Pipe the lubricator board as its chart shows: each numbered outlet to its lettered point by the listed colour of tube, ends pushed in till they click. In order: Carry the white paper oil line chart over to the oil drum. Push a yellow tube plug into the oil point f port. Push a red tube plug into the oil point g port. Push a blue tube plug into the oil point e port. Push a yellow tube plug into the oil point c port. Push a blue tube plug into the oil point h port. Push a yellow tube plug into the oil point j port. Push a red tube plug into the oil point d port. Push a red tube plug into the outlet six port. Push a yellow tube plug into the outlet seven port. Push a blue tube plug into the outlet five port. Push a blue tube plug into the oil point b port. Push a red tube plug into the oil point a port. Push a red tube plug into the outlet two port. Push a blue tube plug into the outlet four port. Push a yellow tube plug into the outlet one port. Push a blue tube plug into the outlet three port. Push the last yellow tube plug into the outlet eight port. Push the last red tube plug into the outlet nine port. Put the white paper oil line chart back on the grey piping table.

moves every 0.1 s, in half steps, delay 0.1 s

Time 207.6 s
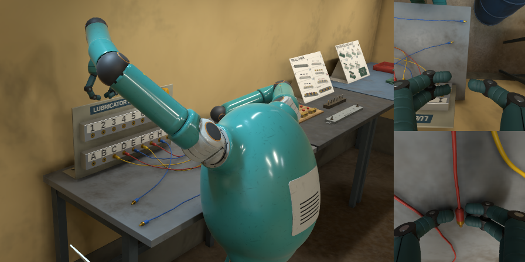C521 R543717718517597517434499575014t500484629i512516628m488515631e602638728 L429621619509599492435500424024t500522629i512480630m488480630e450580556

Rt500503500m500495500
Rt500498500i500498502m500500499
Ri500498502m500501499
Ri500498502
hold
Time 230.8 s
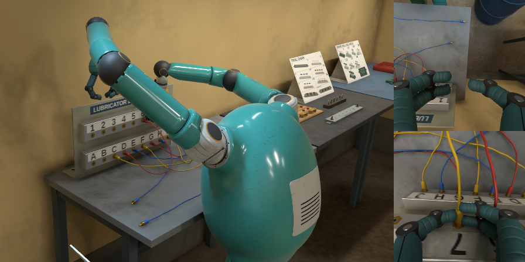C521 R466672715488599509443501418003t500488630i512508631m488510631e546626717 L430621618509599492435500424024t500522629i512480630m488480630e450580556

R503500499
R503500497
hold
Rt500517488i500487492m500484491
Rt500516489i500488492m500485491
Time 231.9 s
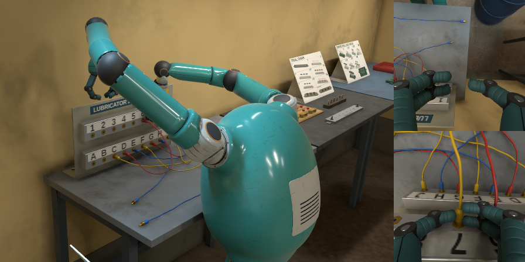C521 R466672715487599510442500418014t500484629i512515630m488515630e547626717 L429621619509599492435500424024t500522629i512480630m488480630e450580556

Rt500497500i500503500m500504500
Rm500501500
Ri500499500
hold
R502498501
hold
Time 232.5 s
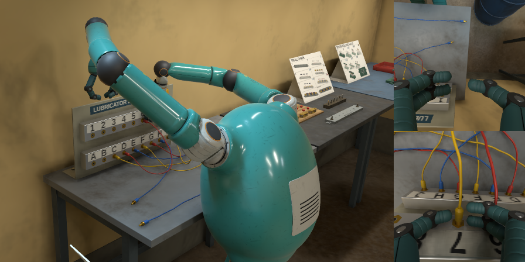C521 R465672715487599510442500418021t500480629i512518630m488518630e546626717 L429621619509599492435500424024t500522629i512480630m488480630e450580556

hold
hold
R517488487t500498500i500502500m500502500 L525534487503476505500
R537470476498500499500 L548570474506452508500
R555450484499502497500 L558580468505446510500
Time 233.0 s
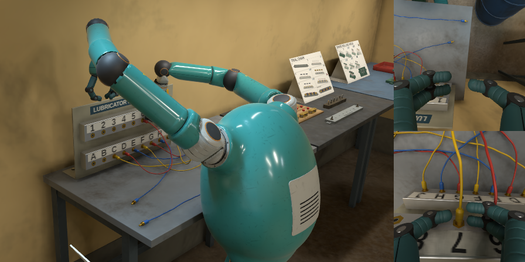C521 R467671714487599510442500418021t500480629i512518630m488519630e548625718 L431624618508599493440500420024t500522629i512480630m488480630e450580552

R566438504497504497500 L558580470505444510500e507510439
R566440536496506494500 L554582475503444509500e501518450
R565446559496508494500e552470515 L548580480503444511500e495524465
R574452557496508492500e560472515 L541582484501444511500
R583446541496508494500 L537576489501444511500
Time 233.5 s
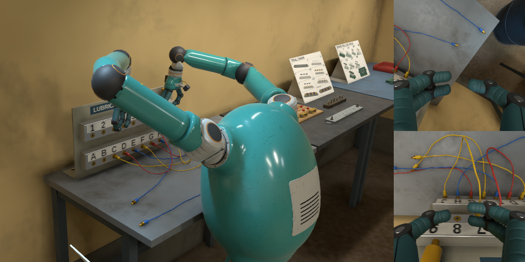C521 R486655720491599507438500422024t500479629i512520630m488520630e565616724 L447649610499600500494500400024t500522629i512480630m488480630e449586536

R593458524494508494500 L536582493499444510500
R597458512496506494500e584472508 L530580499498444512500
R601462505496506494500e588464501 L522580503496444511500
R595466499496506494500e583472497 L519580506496444511500
R558480497e547488498 L513580513495444509500
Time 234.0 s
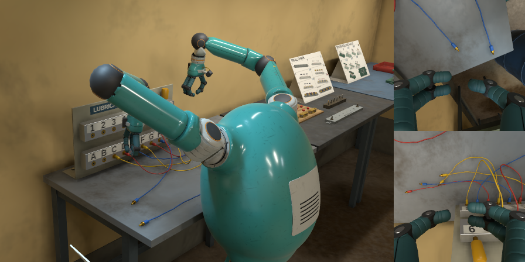C521 R513643725495600504433500426025t500479629i512520630m488520630e588609725 L455671610490599495545500411024t500522629i512480630m488480630e447584548

L507580517493444508500e480516588
L502580521493444508500e480528590
L501584523493444508500
L502594521493448508500
L500588521496458507500
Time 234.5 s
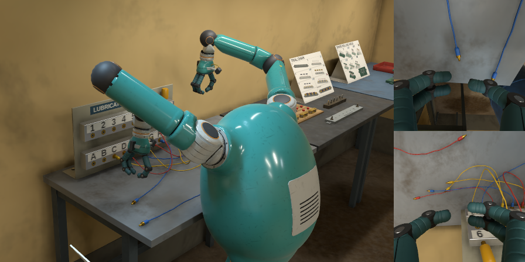C521 R517642724497600503433500426025t500479629i512520630m488520630e589610726 L457695615489598481584499446024t500522629i512480630m488480630e442592574

L501558511497476503500
R500502500 L499520502
L500500500
hold
L500504500
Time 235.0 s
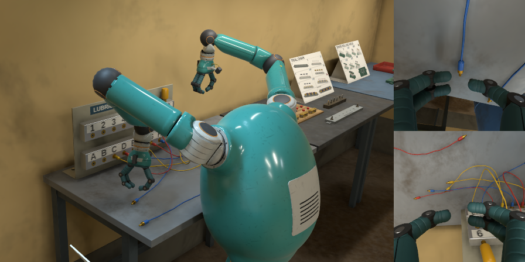C521 R517641724496600503433500426025t500479629i512520630m488520630e589609726 L457705617490597478591500459024t500522629i512480630m488480630e441597580

L501528503
L503552503e483550513
L504548501
L502532501
L503526499
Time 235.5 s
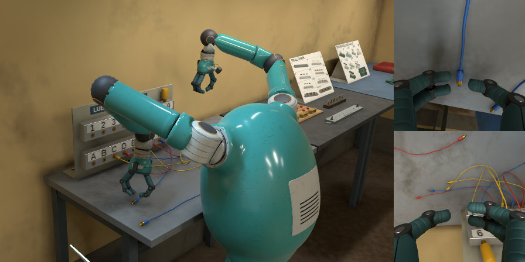C521 R517641724496600503433500426025t500479629i512520630m488520630e590609725 L457713617490597478591500459024t500522629i512480630m488480630e439604583

L500516500
L500508500
hold
hold
hold
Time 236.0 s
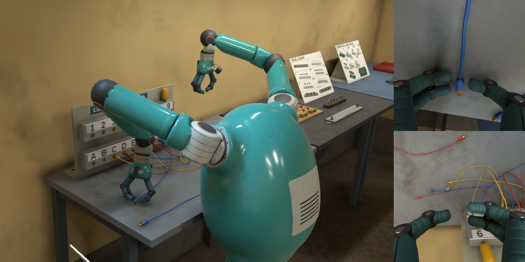C521 R517641724496600503433500426025t500479629i512520630m488520630e589609725 L457717617490597478591500459024t500522629i512480630m488480630e439607584

L500502500
L500504500
L500504500
Li500499501
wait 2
L500506500i500498502
L500508500
hold
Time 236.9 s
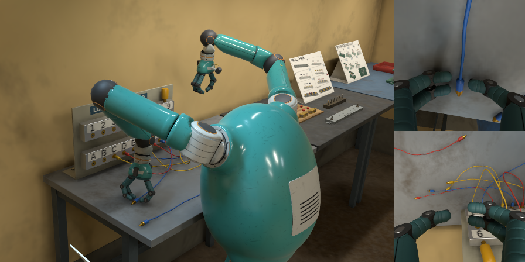C521 R517641724496600503433500426025t500479629i512520630m488520630e589609725 L457717617490597478591500459024t500522629i512481629m488480630e439607584

Li500497503
Li500497504
hold
Lt500496500i500501503m500504500
L499506496t500495500i500503502m500505500
L499508491t500495500
Lt500496500i500503502m500505500
L501506492i500503502m500505500
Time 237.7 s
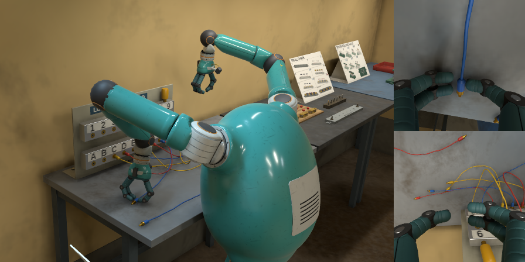C521 R517642724496600503433500426025t500479629i512520630m488520630e589609725 L457718617489597479591501459016t500517629i512484628m488484630e438608584

Lt500497500m500505500
Lt500497500i500502502m500505500
Lt500499500i500502502m500505500
Lt500502500m500499500
Li500502503
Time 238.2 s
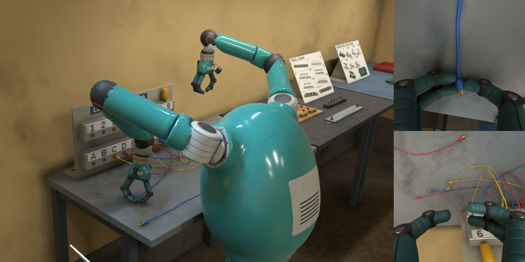C521 R517641724496600503433500426025t500479629i512520630m488520630e589609725 L456717616489597478591501459008t500514630i512488628m488490631e438607583

Li500502502
Li500502502
Li500503502
hold
Lt500495498i500500501m500503499
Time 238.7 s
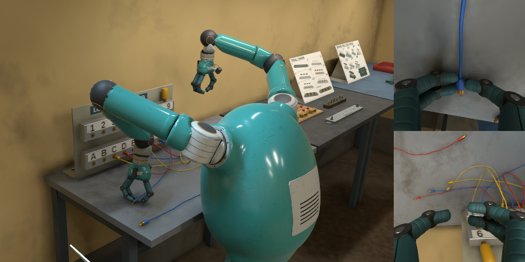C521 R517641724496600503433500426025t500479629i512520630m488520630e589609725 L456717616489597478591501459010t500516630i512490628m488488631e438607583

Lt500487493i500505498m500509495
Lt500482488i500511494m500514491
Lt500482488i500513493m500515491
hold
Lt500482488i500513493m500516491
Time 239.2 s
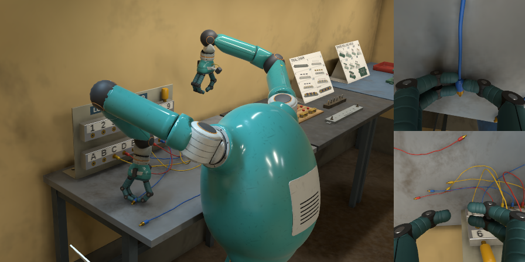C521 R517641724496600503433500426025t500479629i512520630m488520630e589609725 L456718616490597478591501459005t500512628i512491628m488490630e438607583

hold
L503502497i500514493
L506482500499504497500
L511454506501510498500
L522422516503520499500t500485490i500512494m500515492
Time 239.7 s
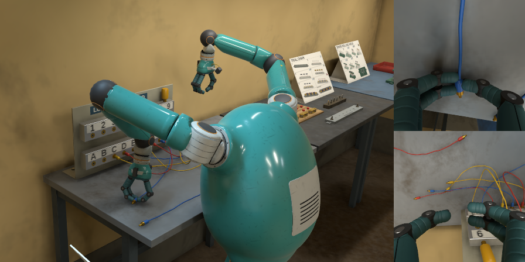C521 R517642724497600503433500426025t500479629i512520630m488520630e589609725 L457716616490597478591500458004t500511629i512491629m488490630e438607583

L535404522503532497500t500487491i500510495m500513493e523438482
L544400527504540495500t500486490i500511494m500514492e528436486
L547402530506542496500t500484489i500512493m500515491e530442486
L550406533504544495500t500482487i500514492m500517490e525450487
L550406535504548493500m500516490e526456490
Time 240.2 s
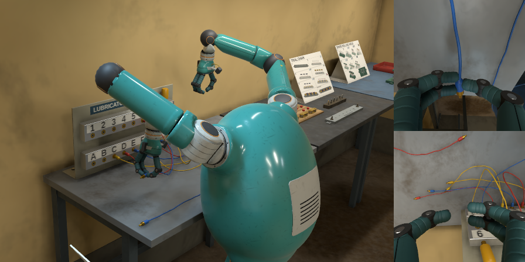C521 R517641724496600503433500426025t500479629i512520630m488520630e590608725 L468688623486598487571501430004t500512629i512492629m488490631e446588577

L551408537502550492500m500517490e524466497
R500500500 L547406544502550492500t500481486i500515491e523468499
L540408553502552492500m500518489e521474507
L531414560502554492500e518484516
L517420573500554494500e516490528
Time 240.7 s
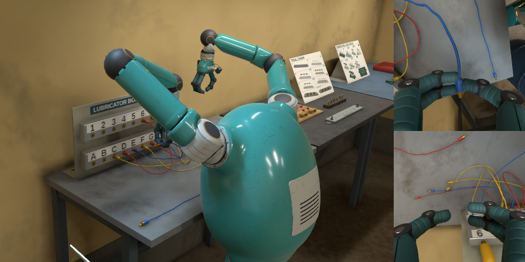C521 R517641724496600503433500426025t500479629i512520630m488520630e589609725 L480665634488599496535500406004t500512629i512492630m488490631e451581577

L503426583500554494500t500482487i500514492m500517490
L487440592499550496500t500485490i500511494m500514492
L471456598501546498500
L457474602501548503500t500483488i500513492m500516490e513524563
L451492600503548505500t500481486i500514491m500517489e515528566
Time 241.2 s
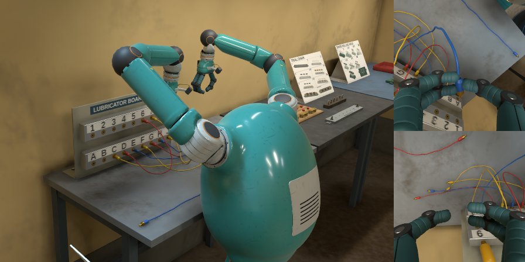C521 R517641724496600503433500426025t500479629i512520630m488520630e589609725 L478645660491600501483500402004t500512629i512492630m488490631e456584592

L447518592504548508500t500480486i500515491m500518489e509536557
L445550581505548510500e497546547
L447568567510546514500
L450592551510540514500
L455598542511530512500
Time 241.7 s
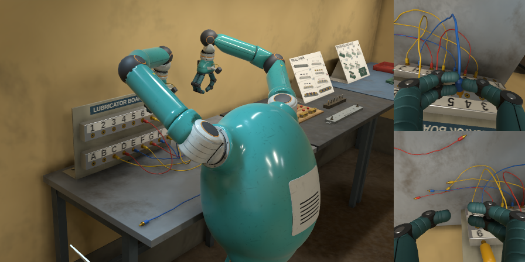C521 R517642724497600503433500426025t500479629i512520630m488520630e589609725 L465654681486599509446500416004t500511630i512492630m488490631e456593603

L462596534508520509500e486550517
L479562520
L494520506
L500504500502500501500t500482486i500515491m500517489
Lt500485489i500512493m500515491
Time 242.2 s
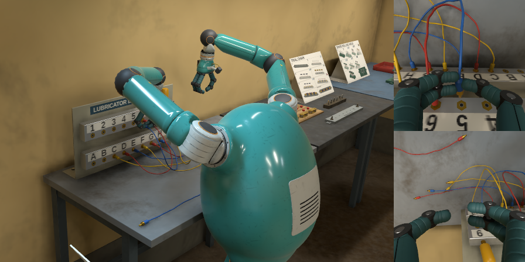C521 R517641724496600503433500426025t500479629i512520630m488520630e589609725 L457672689481597516433500426004t500511630i512492630m488490632e453603607

Lt500485490i500511493m500514492
hold
L496500499500502500500
L484502505497508495500
L469502511492514491500
